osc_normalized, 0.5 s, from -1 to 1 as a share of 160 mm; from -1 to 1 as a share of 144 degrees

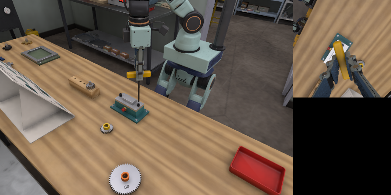R 500 49 218, 0 1 -100, 66 75 1, 17. Base. Camera 964 439 596, -62 -47 -63, -62 78 3

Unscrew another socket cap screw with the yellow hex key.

[0.005, -0.001, 0.001, 0.000, 0.003, -0.443, 1.00, 0.000, 0.000, 0.000]
